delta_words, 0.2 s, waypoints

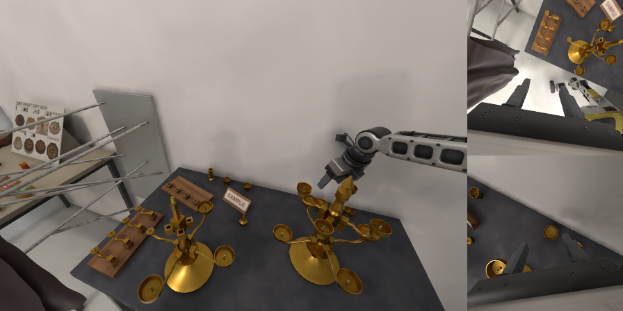R 333 412 469, -11 95 30, 94 0 34, 68. L -349 188 143, 3 98 20, 99 0 -15, 59. Base. Head -11 33. Camera 558, 0 54 84, 100 0 0

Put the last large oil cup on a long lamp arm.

R right 4 down 44 away 10 tipaway 1 cw 1 L right 0 B500500500
